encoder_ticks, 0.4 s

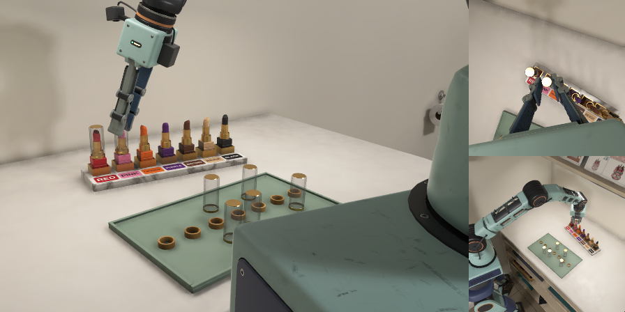R joints 11 54 20 74 -1 40 -51, 699 86 106, 22 27 -94, 78 -63 0, 24. Torso joints 404. Camera -92 263 328, 84 -43 -34, -44 -90 4
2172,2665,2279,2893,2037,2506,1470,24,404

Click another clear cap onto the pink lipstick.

2172,2672,2278,2891,2036,2501,1469,14,404
